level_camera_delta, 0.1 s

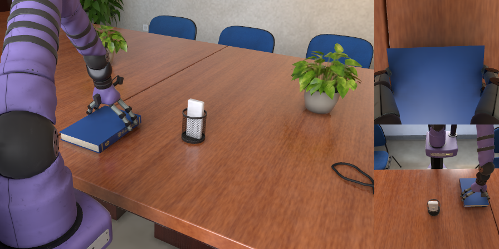R -238 539 1079, 11 97 21, 89 0 -46, 126, tips 18 -87 138, 18 87 138, -18 88 137, -18 -89 136. Camera 1322, 2 45 89, 100 -5 0

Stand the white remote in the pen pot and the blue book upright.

R504469503513498496500t500530510i500455512m500463512r500537512
